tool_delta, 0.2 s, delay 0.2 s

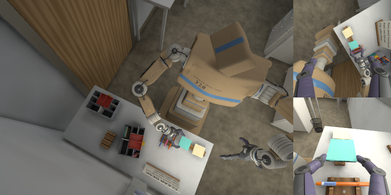R 241 1246 75, 68 60 -41, -47 -8 -88, 70, tips 0 -45 146, 0 41 146. L 446 932 22, -20 96 21, -79 -3 -61, 126, tips 0 75 146, 0 -74 147. Base. Camera 1316, 0 95 30, 100 0 0

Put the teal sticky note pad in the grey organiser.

R481513391491483464485t500525496i500465492 L499500500500500500500 B500500500
